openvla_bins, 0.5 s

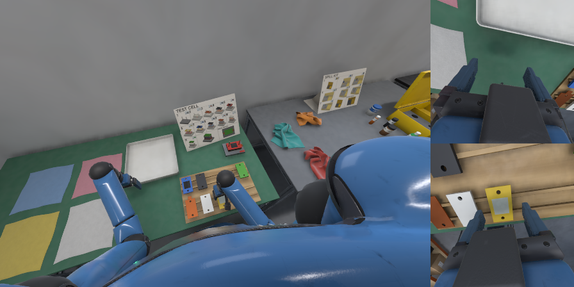R 41 274 768, 0 58 82, 95 -25 18, 76. L -450 239 751, 0 58 81, 96 -23 17, 94. Base. Head -17 54. Camera 1657, 0 -58 -81

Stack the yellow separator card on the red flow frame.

126 150 148 127 133 133 207 128 128 128 128 128 128 255 128 128 128 128 128
